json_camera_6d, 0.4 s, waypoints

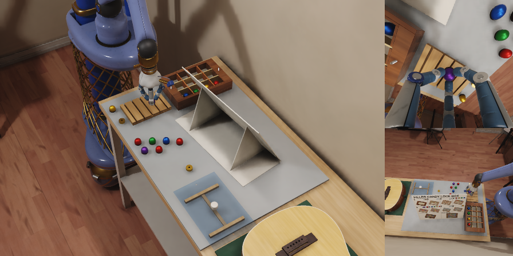R -162 -117 1937, 1 69 73, -83 40 -38, 20, tips 0 -17 147, 16 9 147, -17 10 147. Base. Camera 1441, 0 -68 -73
{"arm": {"position": [-0.162, -0.117, 1.937], "rotation": [0.553, 0.602, -0.576, -0.833, 0.404, -0.377], "gripper": 0.020, "thumb": [0.000, -0.017, 0.147], "index": [0.016, 0.009, 0.147], "middle": [-0.017, 0.010, 0.147]}, "base": [0.000, 0.000, 0.000]}

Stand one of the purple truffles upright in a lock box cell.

{"arm": {"position": [-0.111, -0.205, 1.986], "rotation": [0.606, 0.580, -0.544, -0.795, 0.444, -0.413], "gripper": 0.005, "thumb": [0.000, -0.014, 0.145], "index": [0.012, 0.006, 0.145], "middle": [-0.012, 0.007, 0.145]}, "base": [0.000, 0.000, 0.000]}
